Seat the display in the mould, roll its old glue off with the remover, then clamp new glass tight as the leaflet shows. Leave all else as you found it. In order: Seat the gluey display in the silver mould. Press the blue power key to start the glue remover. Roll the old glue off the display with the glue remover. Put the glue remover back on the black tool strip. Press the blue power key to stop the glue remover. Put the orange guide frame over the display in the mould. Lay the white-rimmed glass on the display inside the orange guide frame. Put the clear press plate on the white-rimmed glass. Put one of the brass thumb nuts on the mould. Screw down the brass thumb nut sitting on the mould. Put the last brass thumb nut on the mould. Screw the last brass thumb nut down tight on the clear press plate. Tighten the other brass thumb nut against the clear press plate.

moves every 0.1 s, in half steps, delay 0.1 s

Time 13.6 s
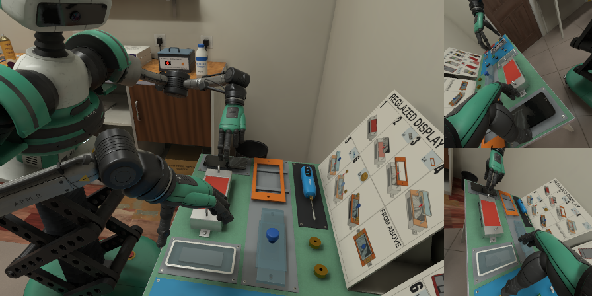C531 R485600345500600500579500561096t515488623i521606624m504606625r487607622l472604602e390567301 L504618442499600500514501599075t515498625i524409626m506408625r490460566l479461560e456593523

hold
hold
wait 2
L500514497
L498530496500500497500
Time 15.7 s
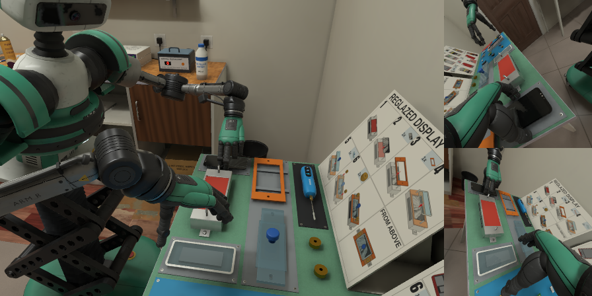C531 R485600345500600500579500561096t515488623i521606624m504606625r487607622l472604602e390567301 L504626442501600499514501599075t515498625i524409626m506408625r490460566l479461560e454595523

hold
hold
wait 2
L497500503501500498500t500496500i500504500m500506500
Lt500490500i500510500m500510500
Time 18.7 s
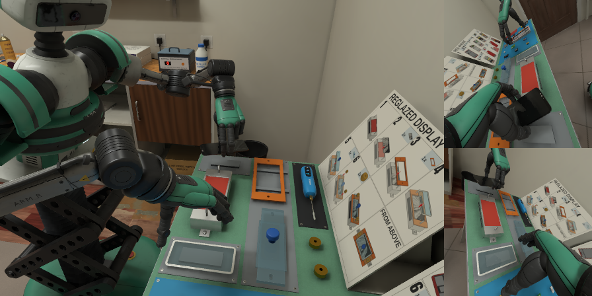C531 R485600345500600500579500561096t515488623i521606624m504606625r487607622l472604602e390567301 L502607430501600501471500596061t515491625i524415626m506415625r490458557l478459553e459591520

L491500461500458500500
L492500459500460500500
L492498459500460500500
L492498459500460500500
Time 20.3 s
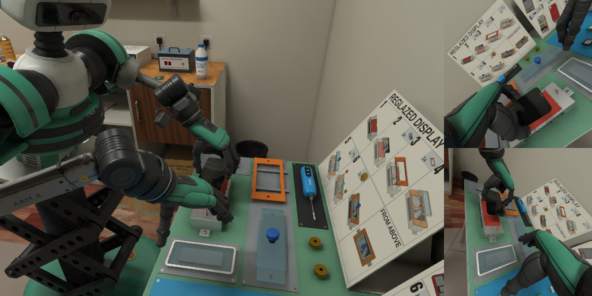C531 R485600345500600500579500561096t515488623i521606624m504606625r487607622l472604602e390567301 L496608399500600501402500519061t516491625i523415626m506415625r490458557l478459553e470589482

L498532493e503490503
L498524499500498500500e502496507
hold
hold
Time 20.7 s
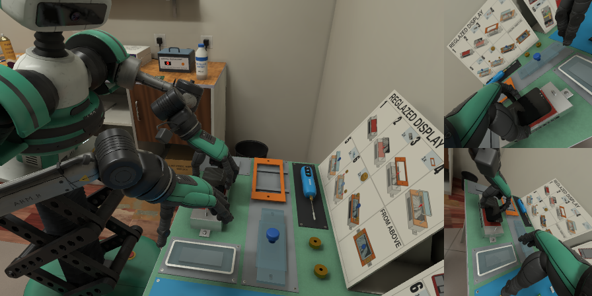C531 R485600345500600500579500561096t515488623i521606624m504606625r487607622l472604602e390567301 L495614397500600501401500514061t516491625i523415626m506415625r490458557l478459553e471588483

L500498500
hold
hold
L500510500498500499500
L500520500497502497500
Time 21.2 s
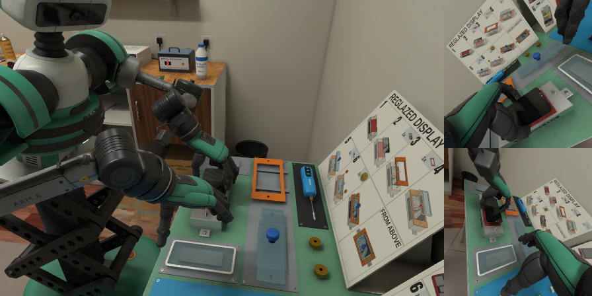C531 R485600345500600500579500561096t515488623i521606624m504606625r487607622l472604602e390567301 L496614397501600501401500514061t516491625i523415626m506415625r490458557l478459553e471589483

L500520500497502497500t499493499i500503500m500503500
L498510499497502497500
L500504500
L500500500
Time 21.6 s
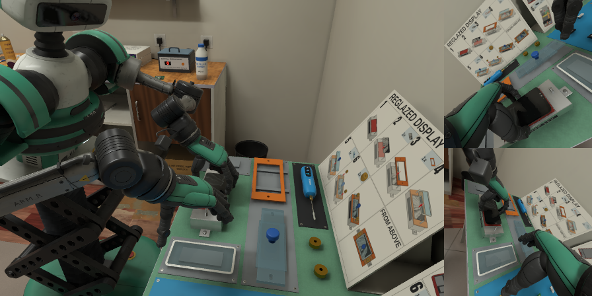C531 R485600345500600500579500561096t515488623i521606624m504606625r487607622l472604602e390567301 L496617397502600499401502515060t515490624i523415626m506415625r490458557l478459553e470590484

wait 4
L500500500
L500502500
L500504500
hold
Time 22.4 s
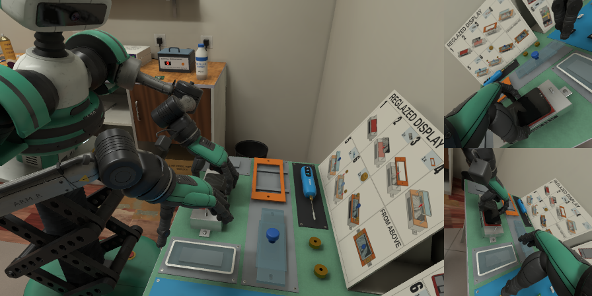C531 R485600345500600500579500561096t515488623i521606624m504606625r487607622l472604602e390567301 L496618397502600499401502515060t515490624i523415626m506415625r490458557l478459553e470590484

L500502500
L500504500
Lt501494500
L499502502
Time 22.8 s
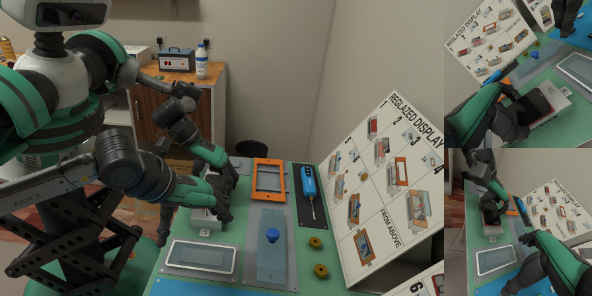C531 R485600345500600500579500561096t515488623i521606624m504606625r487607622l472604602e390567301 L496619397502600499401502515060t515490624i523415626m506415625r490458557l478459553e470591484

hold
hold
L500500500
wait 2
Lt500497500i500502500m500502500
Lt500499500i500500501m500500501
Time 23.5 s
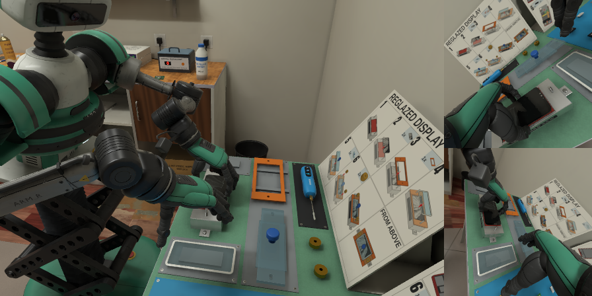C531 R485600345500600500579500561096t515488623i521606624m504606625r487607622l472604602e390567301 L496619397502600499401502515061t515491624i523415626m506415625r490458557l478459553e470591484

Lt500501500i500499500m500499500
Lt500502500i500498500m500498500
Lt500503500i500498499m500498499
Lt500503500i500497500m500497500
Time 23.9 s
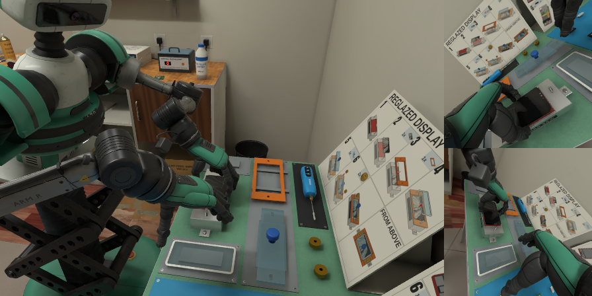C531 R485600345500600500579500561096t515488623i521606624m504606625r487607622l472604602e390567301 L496619397502600499401502515064t515492624i524413626m506413626r490458557l478459553e470591484

Lt500505500m500497500
Lt500503500
Lt500502500r500501502l500501502
Lr500501504l501502503
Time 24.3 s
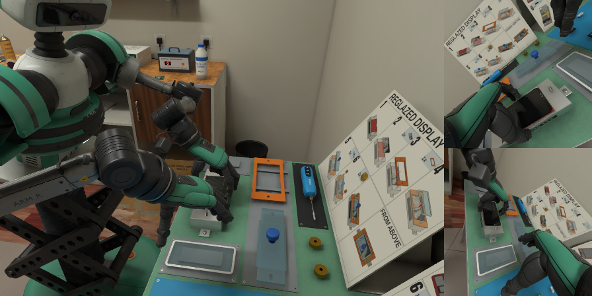C531 R485600345500600500579500561096t515488623i521606624m504606625r487607622l472604602e390567301 L496619397502600499401502515071t515496624i524411626m506410626r490458558l478459553e470591484

L500494500i500499500l501502503
L500486500l501502503
L500470500r500500502l500500502
L499454502r500500502l500500502
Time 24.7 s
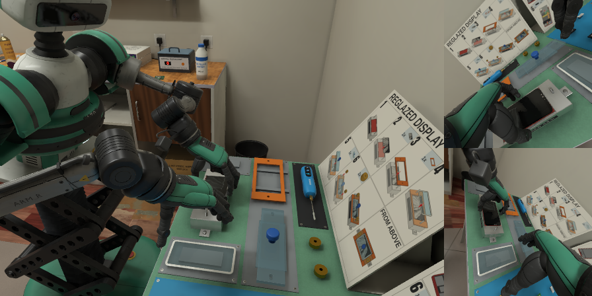C531 R485600345500600500579500561096t515488623i521606624m504606625r487607622l472604602e390567301 L496616397502600499401502515072t515497624i524410626m506410626r490459562l479462557e470590484

L500448500r500500502
L498452499r500500502l501500502e511468493
L498464499r500500502e513468498
Lr500500502l500499501e507478501
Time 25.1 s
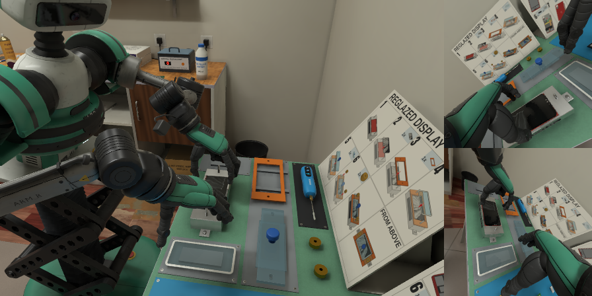C531 R485600345500600500579500561096t515488623i521606624m504606625r487607622l472604602e390567301 L496607397503600499401503515072t515497624i524410626m506410626r490459564l479462559e472584483

hold
hold
hold
L503502500506500502500t500497500m500503500
L504506501512500508500t500491500i500506500m500508500e508480488
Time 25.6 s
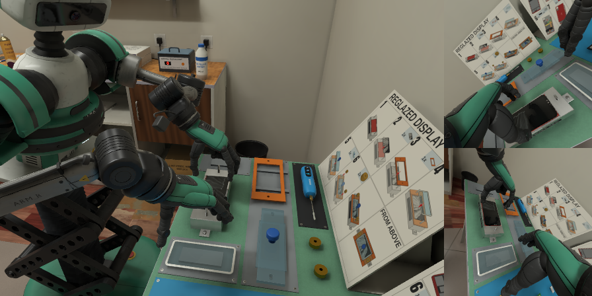C531 R485600345500600500579500561096t515488623i521606624m504606625r487607622l472604602e390567301 L496607397502600499401502515072t515497624i524410626m506410626r490459566l478461559e472583482

L507512501518502510500t500488500i500510500m500512500e510464482
L510516501522502511500t500488500i500510500m500511500e511456478
L510516501527502512500t500497500i500509500m500505500e509454471
L508518499528502513500t500498500i500505500m500503500e507456467
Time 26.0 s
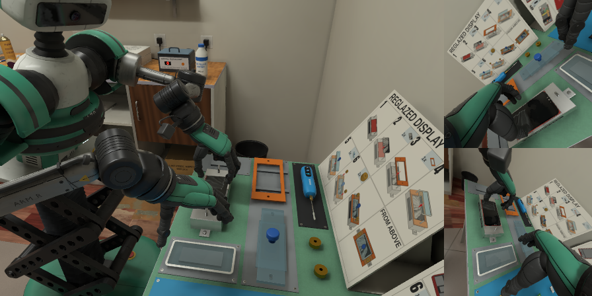C531 R485600345500600500580500561096t515488623i521606624m504606625r487607622l472604602e390567301 L497609398495599513401493516048t515484624i524420626m506422626r490459566l478461559e474576478

L508516499524502512500t500501500i500501500e503458469
L508514499519500511500t500494499i500502499m500505499r500500499l501500499e502462473
L507508501513500506500t500497500m500501500r500501500l501500500e501470480
L504508501510500503500t500497500i500504500m500502500e500480487
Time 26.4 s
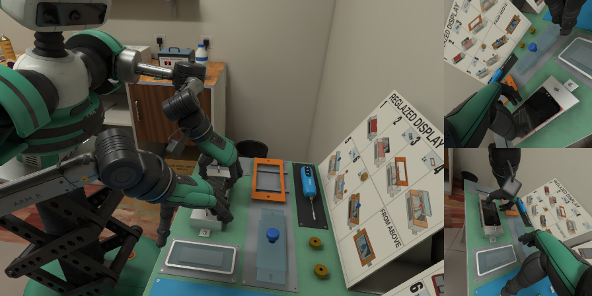C531 R485600345500600500580500561096t515488623i521606624m504606625r487607622l472604602e390567301 L499612398487595528403482514042t515482624i524424625m506426625r490459565l479461559e475568472

Lt500501500i500500501m500498500l500500501
Lt500501500i500499500
hold
hold
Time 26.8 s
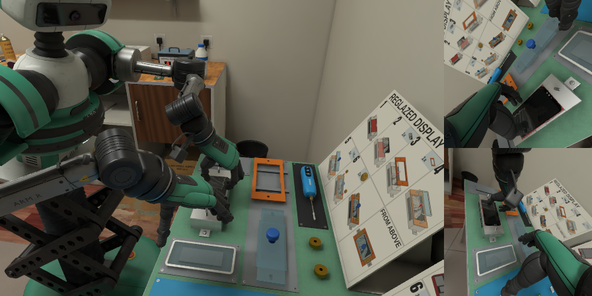C531 R485600345500600500579500561096t515488623i521606624m504606625r487607622l472604602e390567301 L499613398486594531403481514042t515482624i524425625m506424625r490460566l479461560e475567472

hold
L500506500
L500512500
L500514500
L500508500
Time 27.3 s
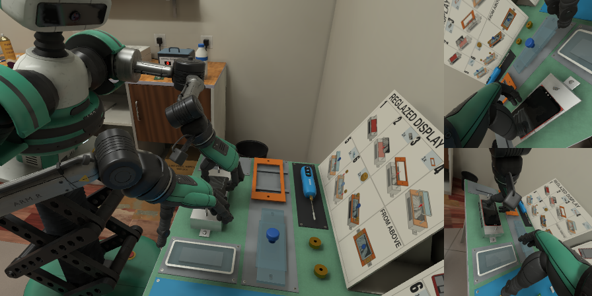C531 R485600345500600500579500561096t515488623i521606624m504606625r487607622l472604602e390567301 L499615398486594531403481514042t515482624i524424625m506424625r490460566l479461560e475568472

L500502500499500502500
hold
hold
hold
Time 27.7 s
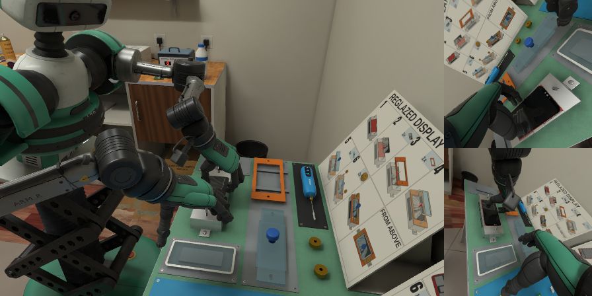C531 R485600345500600500579500561096t515488623i521606624m504606625r487607622l472604602e390567301 L499615398486594531403480514042t515482624i524424625m506424625r490460566l479461560e475568472

hold
L500502500
hold
L499504502
hold
L500504500
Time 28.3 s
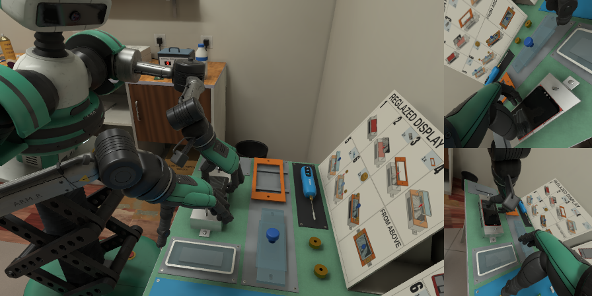C531 R485600345500600500579500561096t515488623i521606624m504606625r487607622l472604602e390567301 L499616398486594531403481514042t515482624i524424625m506424625r490460566l479461560e475568472

hold
L498504499
hold
L497504500
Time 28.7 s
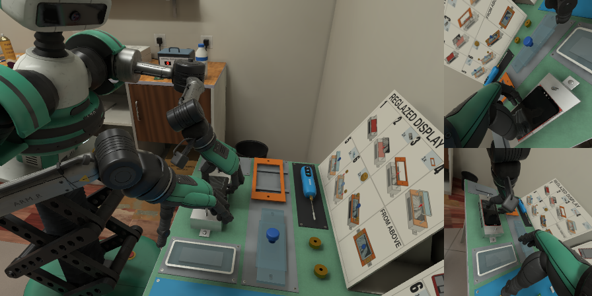C531 R485600345500600500579500561096t515488623i521606624m504606625r487607622l472604602e390567301 L499617398486594531403481514042t515482624i524424625m506424625r490460566l479461560e475569472

hold
L500500500
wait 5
Li500501500
hold
L499500502
hold
L496500502i501501501
hold
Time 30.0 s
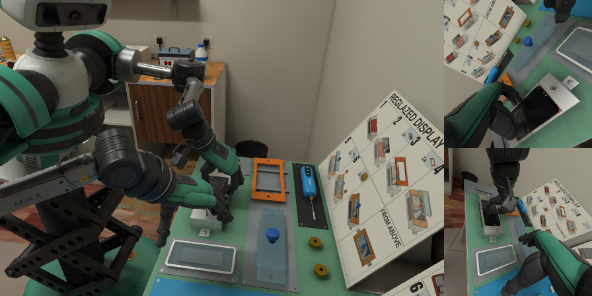C531 R485600345500600500579500561096t515488623i521606624m504606625r487607622l472604602e390567301 L499617398486594531403481514042t515482624i524424625m506424625r490460566l479461560e475569472

hold
L496502502i500502500
hold
L496502502502500501500
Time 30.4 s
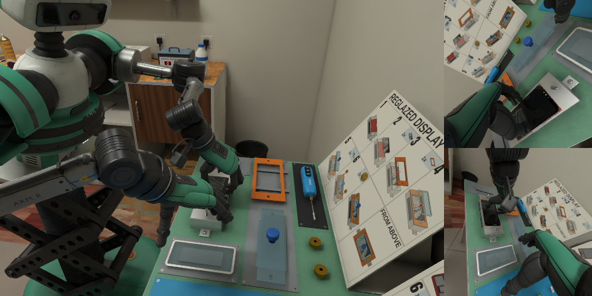C531 R485600345500600500579500561096t515488623i521606624m504606625r487607622l472604602e390567301 L499617398486594531403481514043t515482624i524423626m506424625r490460566l479461560e475569472

L496500502i499503499
hold
L496502502i499504499
L496500502
L493500502i500505499
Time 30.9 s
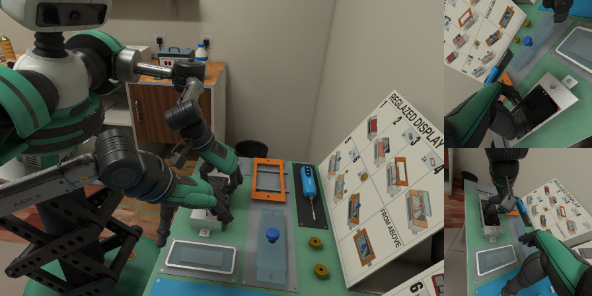C531 R486600345500600500579500561096t515488623i521606624m504606625r487607622l472604602e390567301 L498617398486594531403481514044t515482624i524422626m506424625r490460566l479461560e475569472

Li500506499
Li499508499
hold
Li499509499
Li499510499
Li499511499
hold
L499498502500500500500i499512498
L496496502
L496490502502502501500i499512498
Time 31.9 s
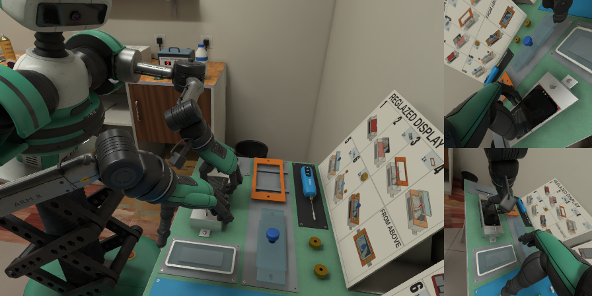C531 R486600345500600500579500561096t515488623i521606624m504606625r487607622l472604602e390567301 L498617398486594531403481514043t515482624i524423626m506424625r490460566l479461560e475569472

L493478502i499512498e503476500
L494470500e503464500
L494472500i499506499e502468501
L496480499i499505499
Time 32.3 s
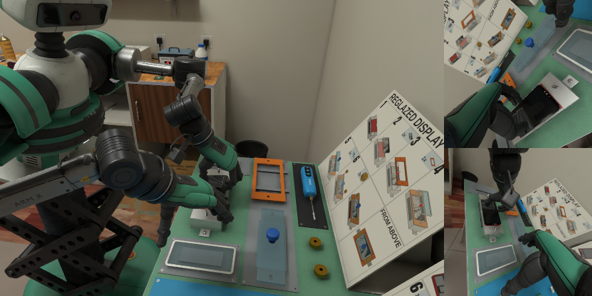C531 R486600345500600500579500561096t515488623i521606624m504606625r487607622l472604602e390567301 L498612399486594531403481514041t515482624i524428625m506424625r490460566l479461560e475564472

L497488500i500503500
hold
L499498502i500501500
hold
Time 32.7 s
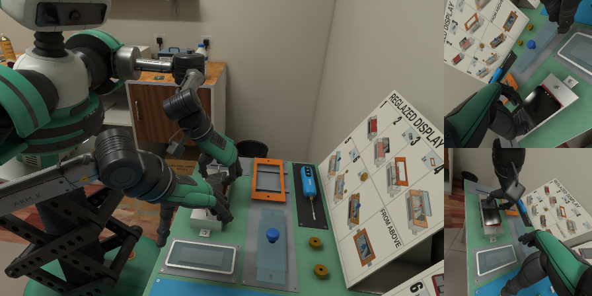C531 R485600345500600500579500561096t515488623i521606624m504606625r487607622l472604602e390567301 L498610399486594532403481514040t515482624i523429625m506424625r490460566l479461560e475563472

Li500499500
hold
Li500498500
Li500497500
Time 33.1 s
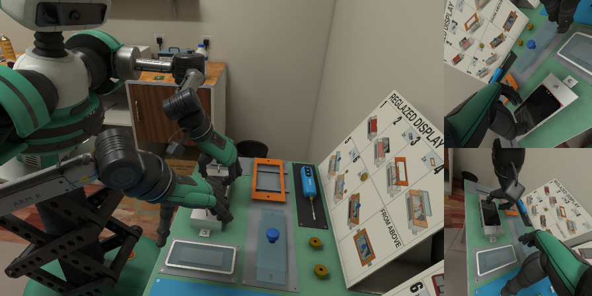C531 R485600345500600500579500561096t515488623i521606624m504606625r487607622l472604602e390567301 L497610399486594532403480514041t515482624i523428625m506424625r490460566l479461560e475563472

hold
L498500499i500498500
L491506498
L483514496498498499500
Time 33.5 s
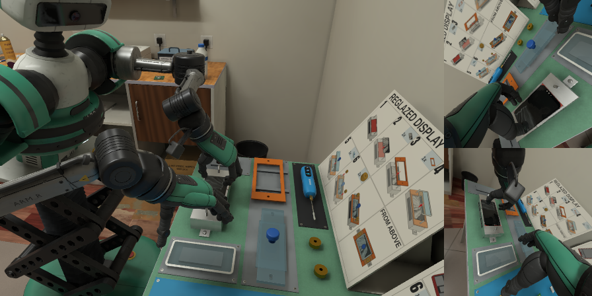C531 R485600345500600500579500561096t515488623i521606624m504606625r487607622l472604602e390567301 L497611398486594532403480514042t515482624i523425625m506424625r490460566l479461560e475563472

L484518497
L491516498
hold
hold
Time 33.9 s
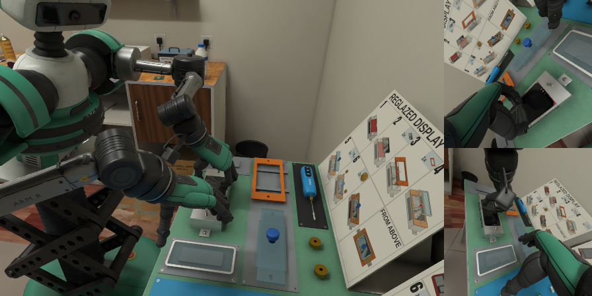C531 R485600345500600500579500561096t515488623i521606624m504606625r487607622l472604602e390567301 L495614398486594531403481514042t515482624i523425625m506424625r490460566l479461560e475565472

hold
L499500502
hold
L499502502
L500504500
L500504500
L500504500
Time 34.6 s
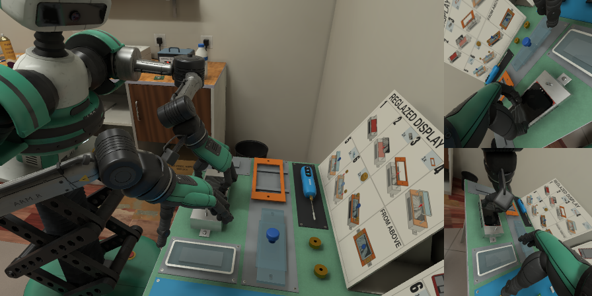C531 R485600345500600500579500561096t515488623i521606624m504606625r487607622l472604602e390567301 L495615398486594531403481514042t515482624i523425625m506424625r490460566l479461560e475565472

L500504500
L500504500
L498504499
L497504500
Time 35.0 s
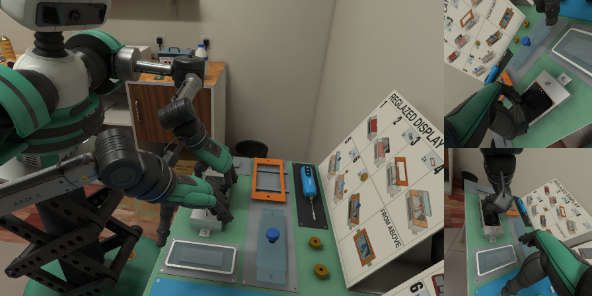C531 R485600345500600500579500561096t515488623i521606624m504606625r487607622l472604602e390567301 L495616398486594531403481514042t515482624i523425625m506424625r490460566l479461560e475566472

L499504502
L499504502
L500500500i501500501
hold
hold
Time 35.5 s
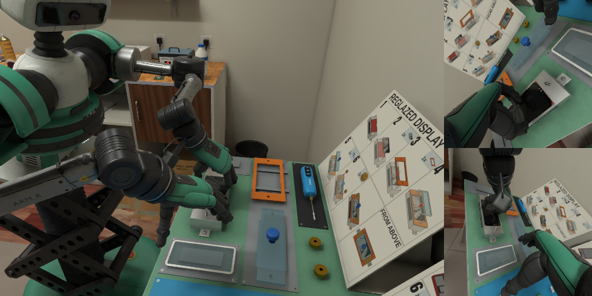C531 R485600345500600500579500561096t515488623i521606624m504606625r487607622l472604602e390567301 L495616398486594531403481514042t515482624i523425625m506424625r490460566l479461560e475566472

Li501499500
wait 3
Rr500499500 Li500498500
Ri501500500m501500500r500480501l501492504
Ri502500500m502500500r501448487l503463506
Ri502500500r502438457l507439486
Rr502459447l506447460
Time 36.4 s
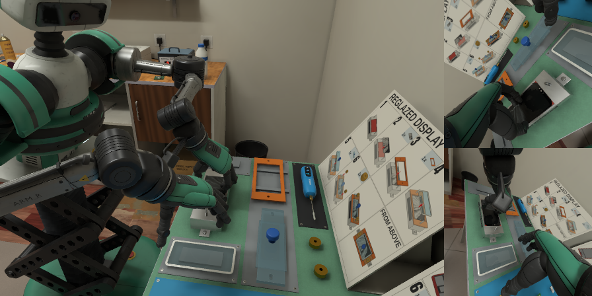C531 R485600345500600500579500561096t515488623i522605624m505606625r488566616l474578609e390567301 L495616398486594531403481514042t515482624i524425625m506424625r490460566l479461560e475566472

Rl504474456
Rr501499488l500497474
Rr500500498l500500492 Li500498501
Rt500502501i500494501m500497500r500500497l501501495 L500498500
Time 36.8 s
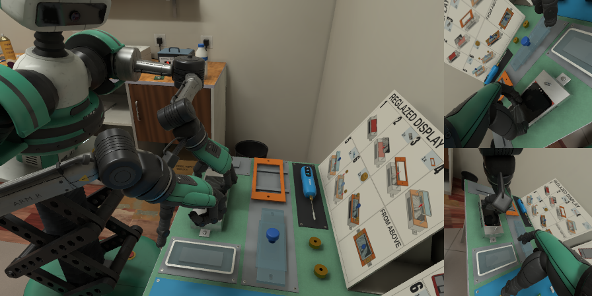C531 R485600345500600500580500561096t515488623i523606624m506606625r490540570l478539564e390567301 L495616398486594531403481514042t515482624i524425625m506424625r490460566l479461560e475566472

Rt500508501i500489501m500492500 L500486500
Rt500511501i501486501m500488500 L500472503e502474501
Rt500512501i501488500m500488500l500500499 L502452510500502500500i500500499e504454511
R500498503t500512500i500489500m500488500 L503438521497508500500i500501499e505454528
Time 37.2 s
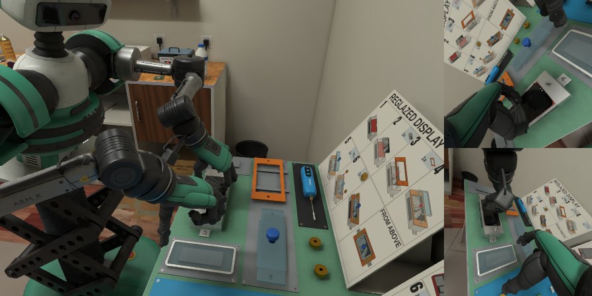C531 R486600345500600500579500561082t515497624i524592626m506596625r490540566l479539560e390567301 L495612398486594531403481514043t515482624i524423626m506424625r490460566l479461560e475561472

R513498516503504500500t500512500i500489500m500488500 L504442551492518501500e506470573
R528498532506508500500t500512500i500488500m500488500 L508454580487528500500i500501500
R544500550510514501500t500512500i500495500m501489500 L513472603484534500500
R554502564512516502500t500504500i500496500m501495500 L513488608482536500500
